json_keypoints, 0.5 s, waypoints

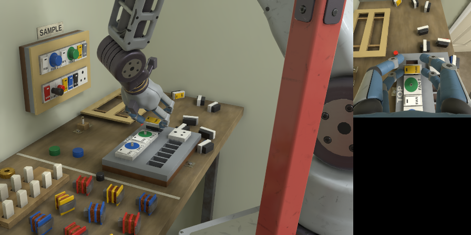R 809 64 859, 42 -51 -75, -77 -64 0, 32, tips 18 -24 146, 18 24 147, -18 28 147, -18 -28 147. Base. Camera -35 469 1265, 80 -45 -40, -47 -88 5
{"arm": {"points": [758.5, 124.3, 949.3, 829.3, 80.3, 859.1, 789.2, 46.9, 859.1], "thumb": [18.5, -24.2, 146.4], "index": [18.4, 24.0, 146.6], "middle": [-18.4, 27.7, 147.0], "ring": [-18.4, -27.6, 146.9]}, "base": [0.0, 0.0, 0.000]}

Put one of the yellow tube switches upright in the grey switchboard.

{"arm": {"points": [773.5, 110.5, 962.6, 831.4, 79.3, 858.8, 790.6, 46.0, 859.4], "thumb": [18.5, -24.4, 146.4], "index": [18.4, 24.9, 146.4], "middle": [-18.4, 2.7, 139.0], "ring": [-18.4, -2.6, 138.9]}, "base": [0.1, -0.1, 0.000]}
